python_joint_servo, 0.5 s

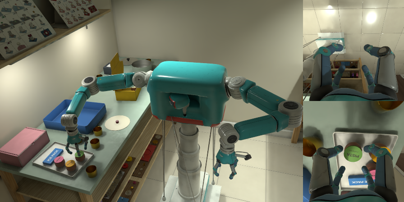R joints 30 84 -39 88 87 -78 58, 409 -560 80, 0 0 -100, 67 -75 0, 68, tips 0 -41 123, 40 0 123, 0 40 123, -40 0 123. L joints 75 67 -71 111 -88 86 104, 432 268 171, -1 0 -100, 72 69 0, 68, tips 0 41 123, 41 0 123, 0 -40 123, -40 0 123. Torso joints 459. Base. Camera 1320 311 1084, -79 -33 -52, -34 94 -8
right.servo_j([0.527, 1.459, -0.683, 1.532, 1.514, -1.366, 1.017])
right.gripper.move(0.068)
right.move_thumb(0.000, -0.041, 0.123)
right.move_index(0.040, 0.000, 0.123)
right.move_middle(0.000, 0.040, 0.123)
right.move_ring(-0.040, 0.000, 0.123)
left.servo_j([1.315, 1.162, -1.231, 1.936, -1.538, 1.499, 1.808])
left.gripper.move(0.068)
left.move_thumb(0.000, 0.041, 0.123)
left.move_index(0.041, 0.000, 0.123)
left.move_middle(0.000, -0.040, 0.123)
left.move_ring(-0.040, 0.000, 0.123)
torso.move(0.459)
base.move(0.000, 0.000, 0.000)

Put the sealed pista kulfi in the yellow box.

right.servo_j([0.492, 1.381, -0.715, 1.477, 1.451, -1.296, 1.016])
right.move_index(0.041, 0.000, 0.123)
left.move_index(0.042, 0.000, 0.122)
left.move_middle(0.000, -0.041, 0.123)
left.move_ring(-0.041, 0.000, 0.123)
